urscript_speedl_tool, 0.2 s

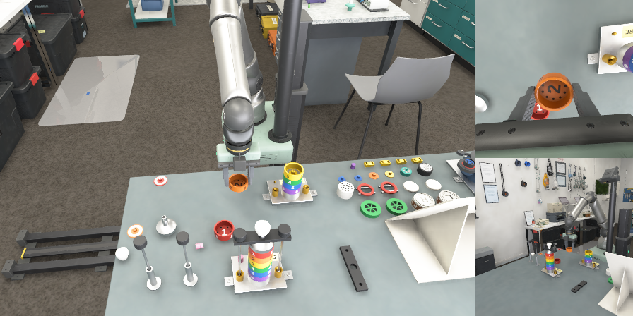R -1 681 669, 0 100 -1, 100 1 9, 55. Camera 789, 0 66 75, 100 0 0

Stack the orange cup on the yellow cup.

speedl(in_tool([0.030, 0.196, -0.105, 0.00, 0.00, 0.00]), a=5)
rq_move(152)
